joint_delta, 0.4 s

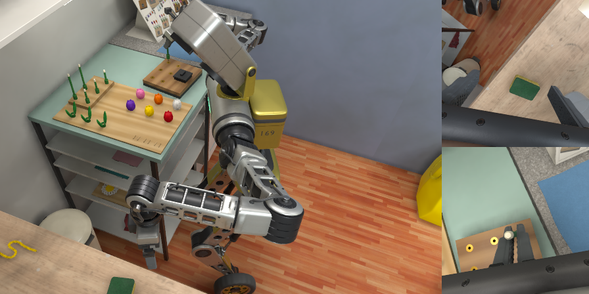R joints 98 129 -87 123 -106 74 33, 245 -581 126, 41 -32 -86, -62 -79 0, 7. L joints 28 114 -15 115 116 -94 17, 291 431 209, 0 0 -100, 0 100 0, 110. Torso joints 392. Base. Camera 211 889 1056, -11 -67 -74, -99 11 5

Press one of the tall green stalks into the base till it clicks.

R498501489501493490503493 B500500500
